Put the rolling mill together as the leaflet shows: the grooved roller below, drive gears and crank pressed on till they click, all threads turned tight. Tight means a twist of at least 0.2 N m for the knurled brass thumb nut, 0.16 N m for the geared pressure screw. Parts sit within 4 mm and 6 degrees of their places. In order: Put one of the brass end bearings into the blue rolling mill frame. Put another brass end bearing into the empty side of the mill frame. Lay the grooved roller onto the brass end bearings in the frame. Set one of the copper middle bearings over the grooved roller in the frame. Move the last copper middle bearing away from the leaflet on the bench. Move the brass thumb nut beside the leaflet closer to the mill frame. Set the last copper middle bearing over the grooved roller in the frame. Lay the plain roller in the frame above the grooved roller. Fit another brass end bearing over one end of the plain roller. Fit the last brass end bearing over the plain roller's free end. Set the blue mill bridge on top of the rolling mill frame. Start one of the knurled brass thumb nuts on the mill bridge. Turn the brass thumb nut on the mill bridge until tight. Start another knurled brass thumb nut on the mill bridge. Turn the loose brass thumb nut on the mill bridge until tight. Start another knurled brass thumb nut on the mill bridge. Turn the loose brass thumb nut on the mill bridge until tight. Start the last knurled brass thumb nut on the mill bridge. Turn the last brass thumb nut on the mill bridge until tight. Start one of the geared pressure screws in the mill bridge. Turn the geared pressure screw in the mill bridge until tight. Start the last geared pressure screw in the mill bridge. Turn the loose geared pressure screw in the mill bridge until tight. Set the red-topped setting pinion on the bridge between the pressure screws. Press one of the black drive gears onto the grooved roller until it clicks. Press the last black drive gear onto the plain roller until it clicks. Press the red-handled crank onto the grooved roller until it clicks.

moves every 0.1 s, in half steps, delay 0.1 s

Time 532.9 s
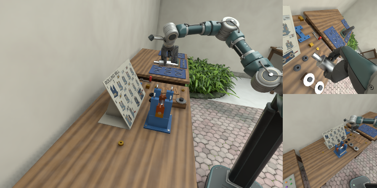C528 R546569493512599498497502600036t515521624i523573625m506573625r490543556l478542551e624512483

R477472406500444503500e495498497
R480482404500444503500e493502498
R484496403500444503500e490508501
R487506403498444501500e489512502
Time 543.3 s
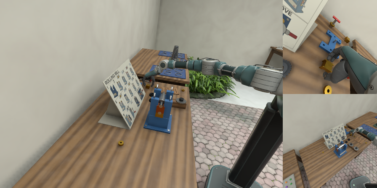C528 R528636544500600503405499531043t515518624i524576625m506576625r490540566l479539560e622571496

Rt500511500i500488500m500489500
Rt500511500i500489500m500489500
Ri500499500m500495500
Rt500502499i499498499m500499499
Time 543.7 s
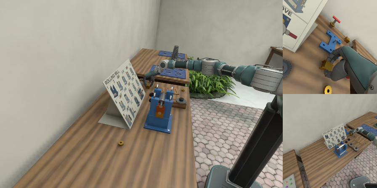C528 R528636544500600503405499531026t515526625i524566626m506567626r490540566l479539560e622571496

Rt501511497i499494498m500496498r500500497l500500498
Rt502519494i498489497m499491496l501500497
Rt502521493i498488496m499490496r500500497
R502490496t502522493i498487496m499489496r500500497l501501497
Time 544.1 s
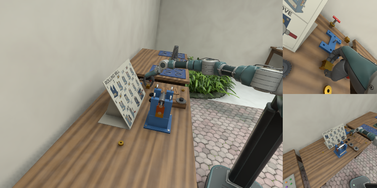C528 R528636544500600503405499531024t515527624i524566625m506567625r490540564l479539557e622571496

R502482496r500500497
R502472496i499488497r500500497l500500498
R503466495r500500497l500500498
R503462495
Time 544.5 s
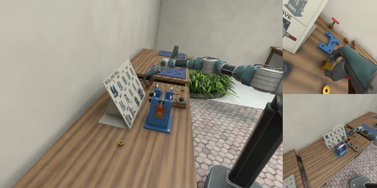C528 R528632544500600503405499531024t515527624i524566625m506566625r490540560l479540555e622569496

R502464496r500501497l500501498
R503476497
hold
Rr499501499l500501498
